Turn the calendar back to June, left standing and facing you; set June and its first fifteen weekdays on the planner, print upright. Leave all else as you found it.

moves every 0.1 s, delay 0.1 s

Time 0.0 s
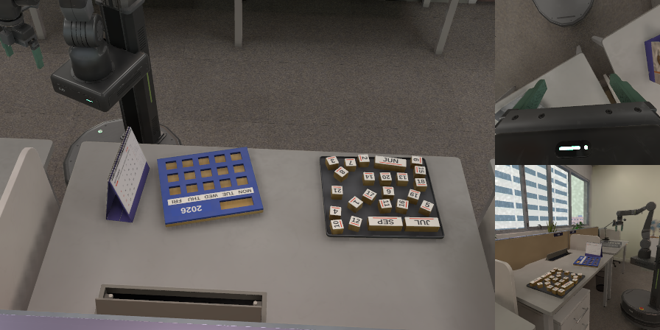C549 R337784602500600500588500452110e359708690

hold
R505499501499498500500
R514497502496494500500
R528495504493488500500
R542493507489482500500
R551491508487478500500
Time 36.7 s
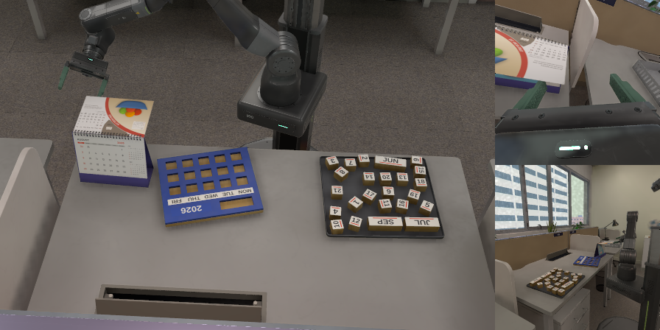C549 R372809594479534408407465508110e463736648

R500491495
hold
hold
R501494494
R499488486
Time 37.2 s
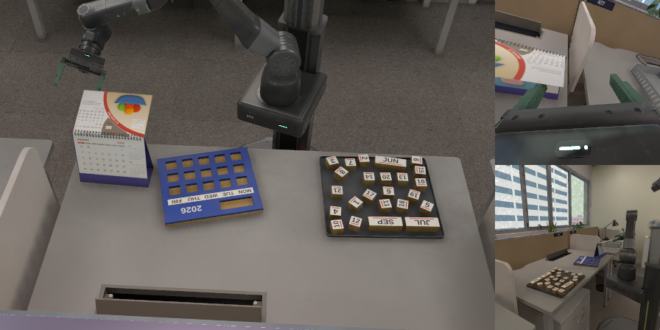C549 R371806592479534408407465508110e464736647

R498481477500498500500
R497476470
R496474466500498501500
R496474465500497501500
R496479463500497500500
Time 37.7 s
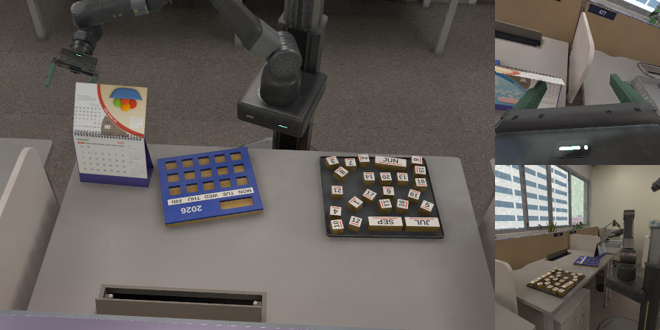C549 R370795577482534408407464505110e466735641

R496485460500497500500
R495492458500497500500
R495497458500498500500
R496502464500498500500
R498504474
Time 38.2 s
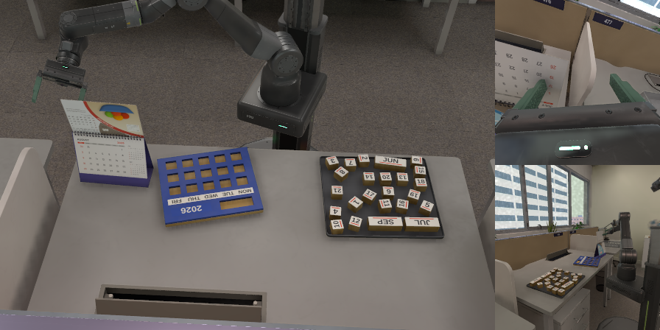C549 R367790553488535407406465499110e462741629

R500509494499499501500
R502516514
R503525530
R505533536
R505539536500499500500
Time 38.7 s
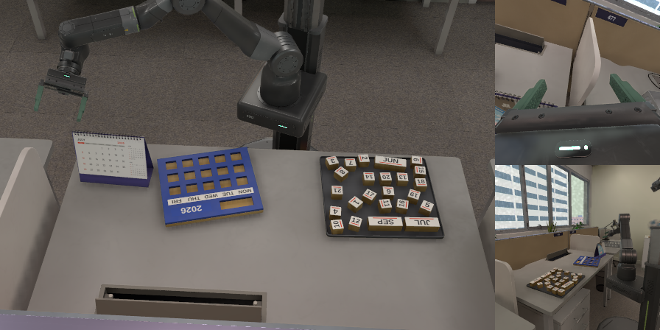C549 R367800559488534407407464499110e460743630

R504543533
R503548524
R502552515
R502554507
R501554502
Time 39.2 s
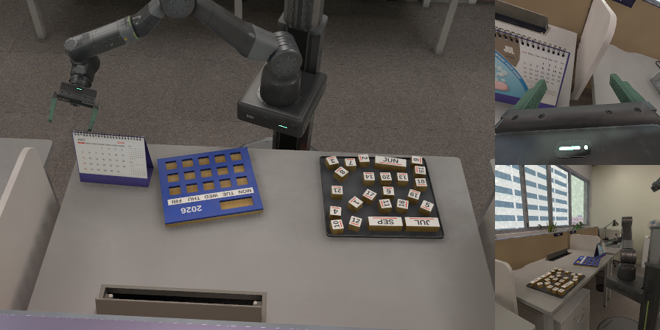C549 R367827572489534407407464498110e452750637

R501551498
R500546496
R500534495
R501522496
R501509498
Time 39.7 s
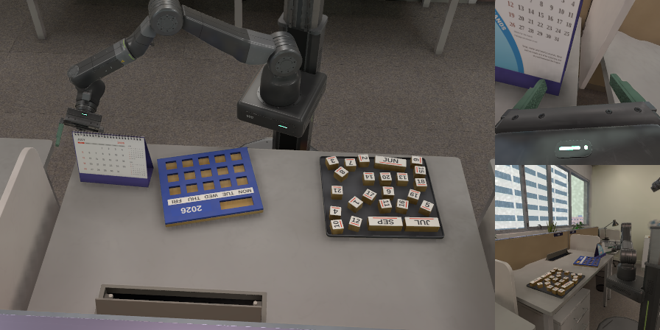C549 R367851570489534407407464498110e442765635

hold
R501499500
hold
R502499500
R502500498
R502501495
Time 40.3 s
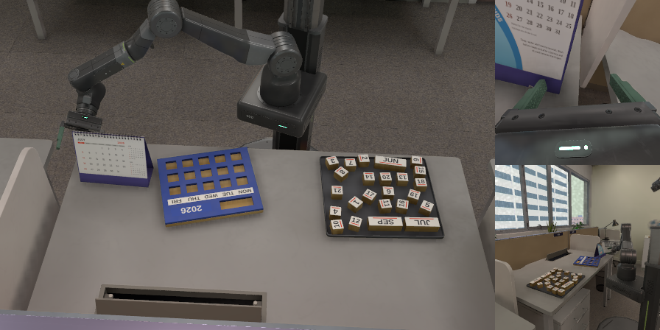C549 R367853570489534407407464498110e441767634

R502499495
R501497498
R501497500
R501497500
R501497499
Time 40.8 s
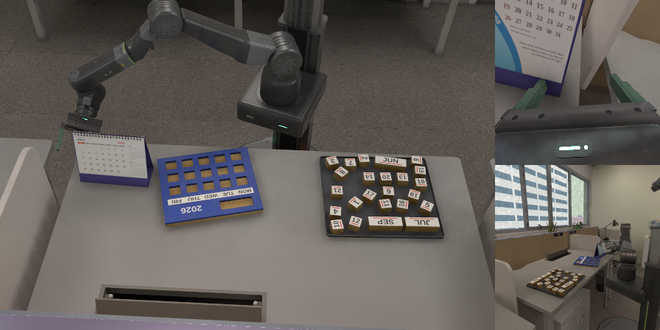C549 R368852568489534407407464498110e442766633

hold
R501498500
R501497501
R501496503
R502494506
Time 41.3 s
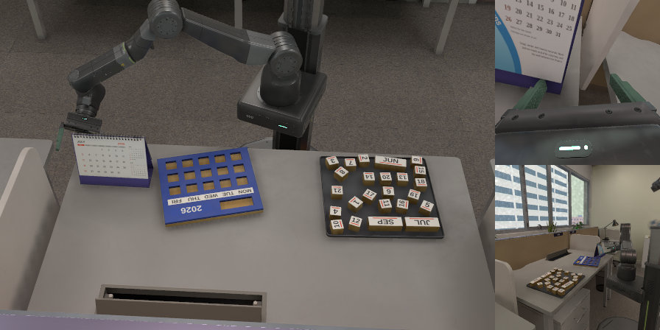C549 R367852568489534407407464498110e442766633

R503491511
R504487516
R504482521
R505477524
R505471525
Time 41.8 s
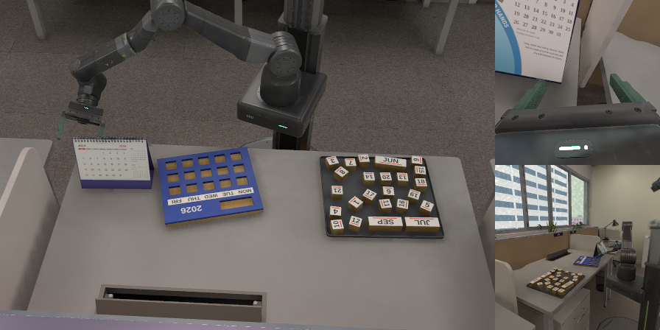C549 R369844578489534407407464498110e445759639

R505467523
R504463520
R504459516
R503456511
R502455505
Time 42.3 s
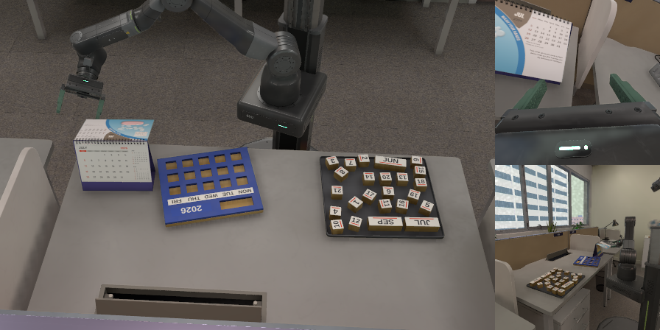C549 R370823587489534407407464498110e453747645

R500455492
R499458483
R499474487
R500491496
hold
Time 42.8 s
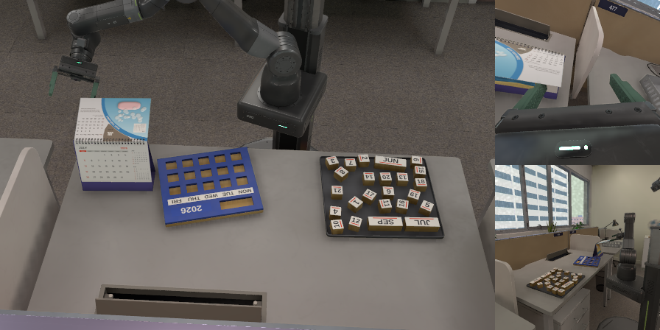C549 R369807583489534407407464498110e459741643

hold
R501494494500499500500
R501487486
R501480477500499500500
R500474471500498500500
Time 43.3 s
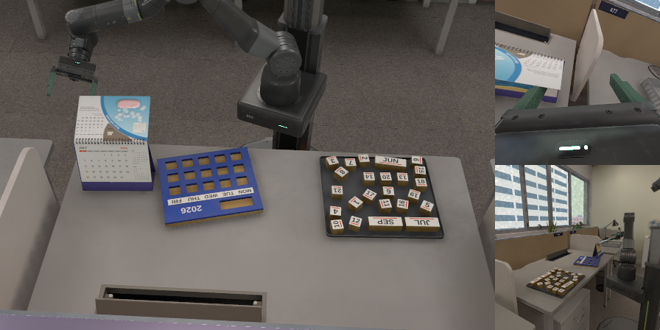C549 R369803579490534407406465497110e459741642

R500473466500498500500
R500474465500498500500
R500478463500498500500
R499485460500498500500
R499493458500497501500
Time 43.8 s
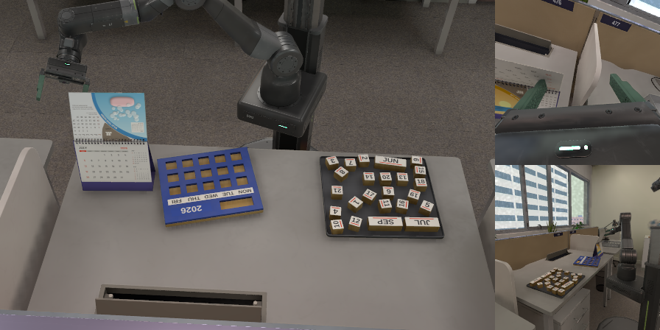C549 R369790557495535406407465492110e461741631

R500498458499497501500
R500501464
R502503473501498501460
R510504487507492505460
R519507499515486509460
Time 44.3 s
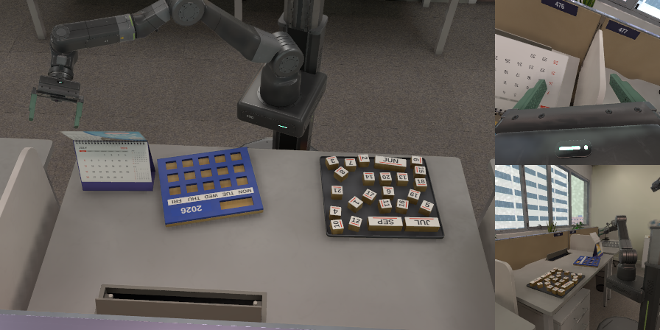C549 R371792540501539408409462483110e458747622

R527509505522480513500
R532510507527475516460
R533512508529473517462
R532512509530473517500
R529512510530473518500
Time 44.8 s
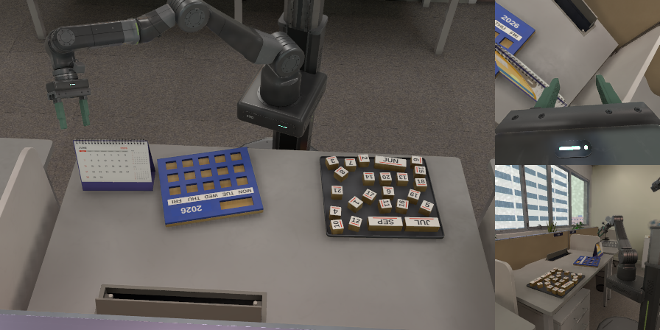C549 R385797543517575437438459434052e462747615

R527514511529473518500
R530522511529473517500
R533527511528474516500
R527525509522480513500
R518517507515486509500
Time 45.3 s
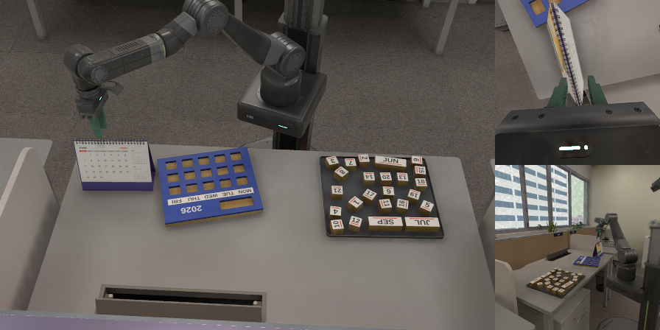C549 R400808549506599490489490401034e475742603

R509509504508493504500
R504502501503498501500
R501500501
hold
R502501500
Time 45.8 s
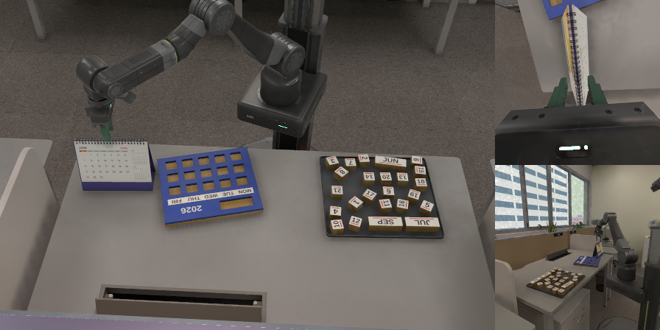C549 R403812550500600500499500400034e480740600

R502509500
R502517500
R502516501
R502510501500500501474
R501504501
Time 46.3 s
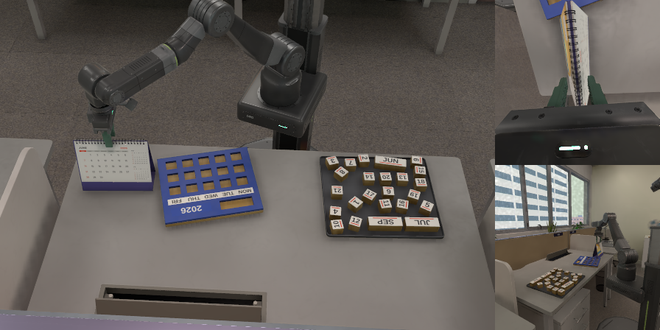C549 R403819550500600500499500400034e479741600

hold
R501499500
hold
hold
R501498500500499500500
R501495500500496500494
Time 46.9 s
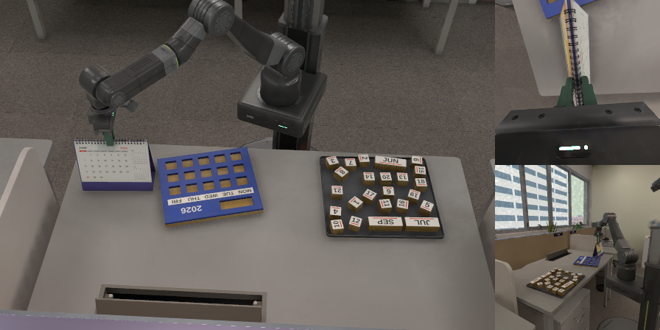C549 R403820550500600500499500400013e479741599

R501491499499491500500
R501492497499482500500
R501496496500472500500
R501498495501467500500
R501498494500466500500
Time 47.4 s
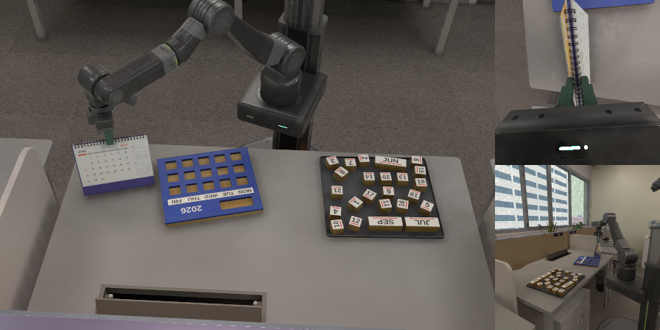C549 R403817549500600500527500404013e479741599

R501499494500466500500
R501499495500465500500
R501499495500465500500
R501498495500465501500
R500498494500465501500
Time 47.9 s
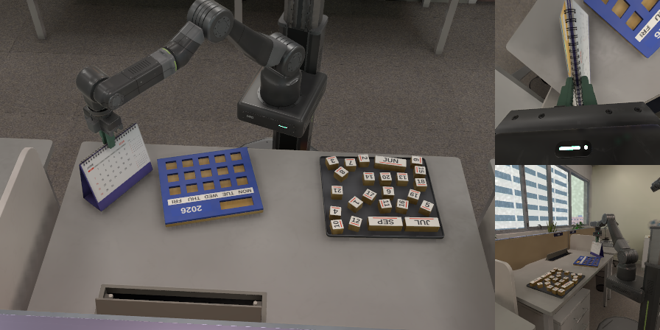C549 R403817546500600500581500441013e479743597

R500498494500465500500
R501499494500465500500
R501499494500465500500
R501498494500466500500
R501498494500466500500
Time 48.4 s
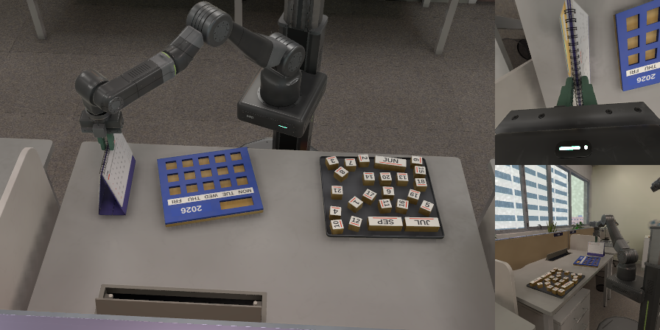C549 R402817542500600500599500511013e478746594

R501498494500465500500
R500499495500465500500
R500499495500465500500
R501498495499465501500
R501498495499466501500
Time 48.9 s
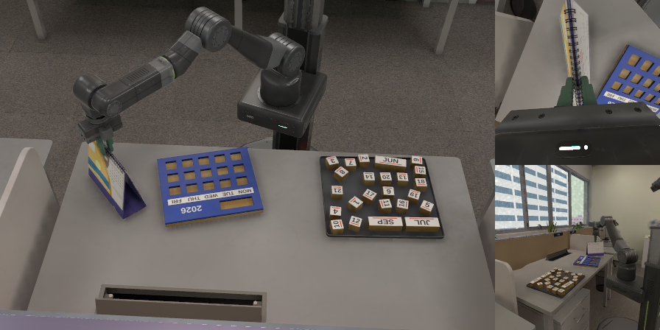C549 R402817539500600500576500565013e477748592

R501498495500469500500
R501500496501477500500
R501502498500486500500
R502503499500493500500
R501503500
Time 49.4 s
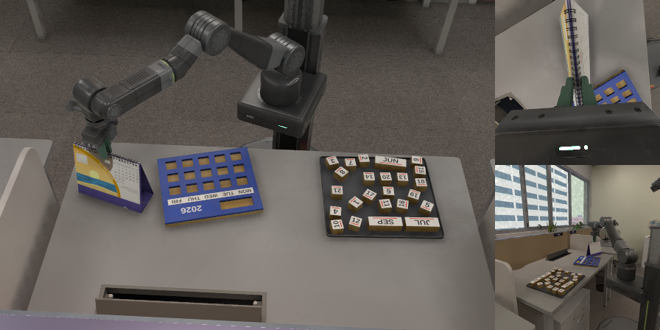C549 R402818536500600500535500594013e477750591

R501503500
R501503501500500500521
hold
hold
hold
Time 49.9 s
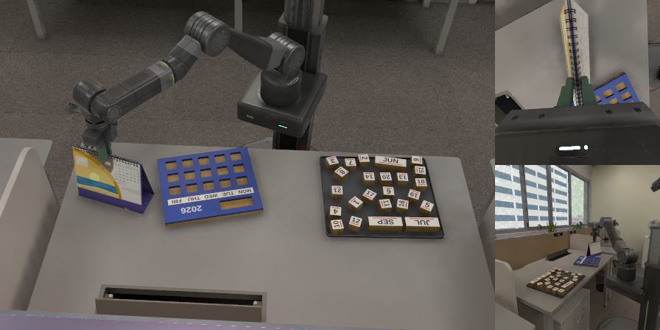C549 R402820536500600500534500594013e476750590

hold
hold
hold
hold
R502495501
R502490501
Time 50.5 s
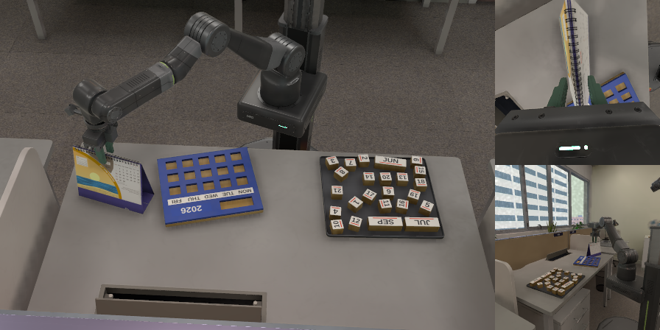C549 R402820536500600501534499594034e476751590

R502484500
R505479500
R526479499
R548482498500499501540
R562483498500498502540
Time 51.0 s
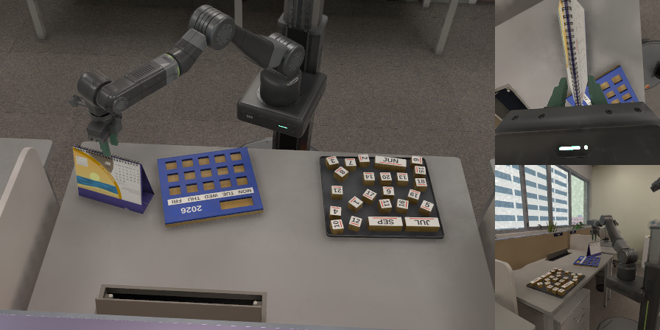C549 R409811536500600500533500594034e480746592

R566486499500497501540
R567489498500497500540
R567490497501497501540
R567490498501497501535
R567490498500497501500
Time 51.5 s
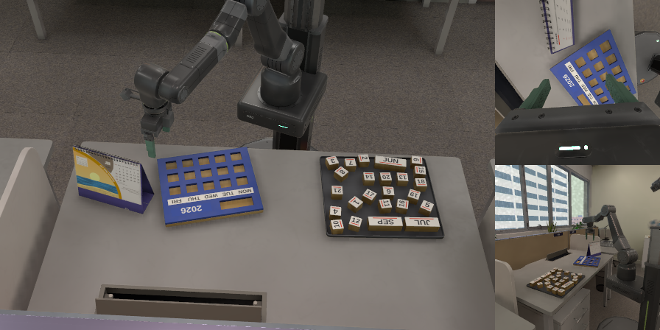C549 R445805536497600501528500596106e504726602

R566490498500497501500
R566491498501497500500
R566492498501496500500
R567491498500496501500
R567491498500496501500
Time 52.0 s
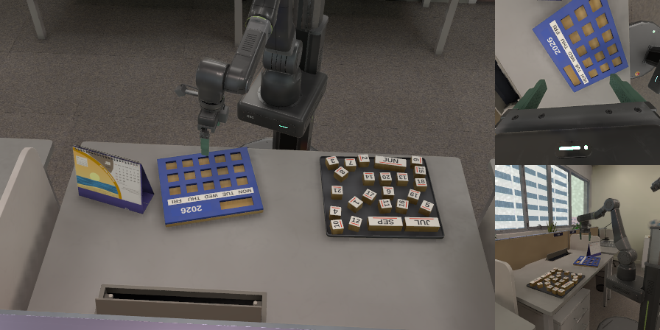C549 R482800535495600501522500598110e523716613

R566491498500496501500
R566492497501497501500
R566492498501497500500
R566492497500496500500
R566492497500496501500
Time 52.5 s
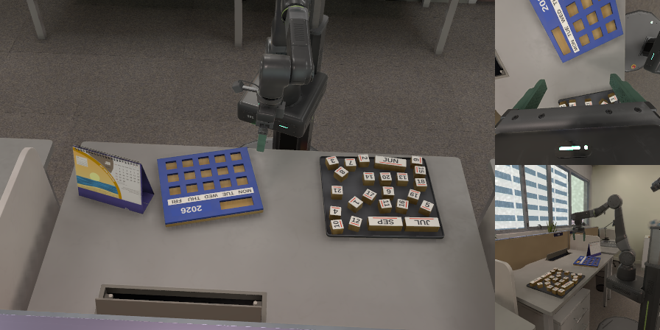C549 R519796535492600501515500599110e536712622

R566492498500497501500
R566492497500497500500
R566492497500497500500
R567492497501497500500
R567493497501497500500
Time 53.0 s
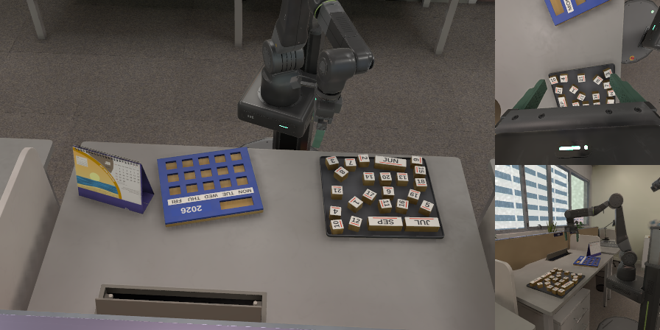C549 R556792535489599501509500600110e545712624

R566493496500497500500
R563493497500497500500
R558493497500498500500
R544495498500499500500
R527497499
